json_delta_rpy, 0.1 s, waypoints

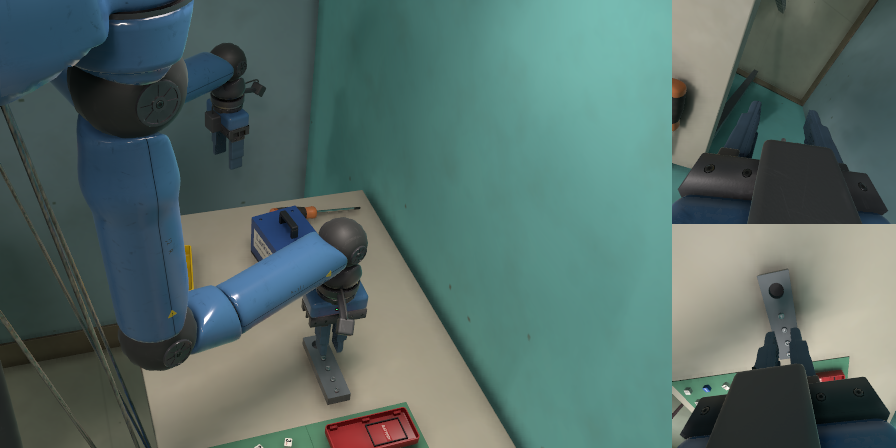R 409 -190 72, 0 1 -100, 95 -32 -1, 18. L 550 360 76, 0 0 -100, 1 100 0, 55. Base. Camera -215 -873 1076, 52 58 -63, 79 -61 9

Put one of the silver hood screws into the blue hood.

{"right": {"position": {"x": -17.7, "y": -47.2, "z": -25.3}, "rotation": {"roll": -0.5, "pitch": 0.1, "yaw": -1.4}}, "left": {"position": {"x": 0.8, "y": -0.2, "z": -0.3}, "rotation": {"roll": 0.2, "pitch": 0.0, "yaw": -0.2}}, "base": {"forward": -0.1, "left": -0.5, "turn_left": 0.0}}
